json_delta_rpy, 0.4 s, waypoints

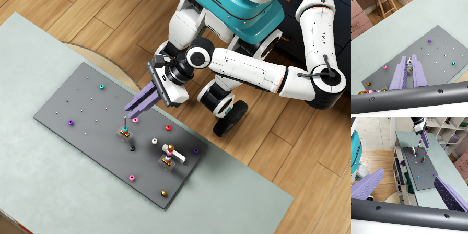R 365 -299 387, 21 80 -57, 98 -18 10, 128. L 588 113 197, 61 -24 -75, -37 -93 0, 12. Camera 961 460 1344, -35 -20 -91, -69 72 11

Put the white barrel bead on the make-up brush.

{"right": {"position": {"x": 0.3, "y": -0.3, "z": 0.0}}, "left": {"position": {"x": 15.5, "y": -7.7, "z": -2.7}, "grip": 0.00}}
